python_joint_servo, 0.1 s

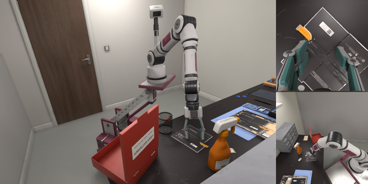R joints 36 51 -16 104 44 9 -15, 594 -452 886, 16 -30 -94, -94 -32 -6, 60. Torso joints 493. Camera 681 -1132 1413, -47 80 -38, 88 48 -8
arm.servo_j([0.622, 0.897, -0.275, 1.814, 0.773, 0.152, -0.257])
arm.gripper.move(0.060)
torso.move(0.493)

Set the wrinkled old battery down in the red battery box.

arm.servo_j([0.628, 0.878, -0.201, 1.854, 0.747, 0.111, -0.305])
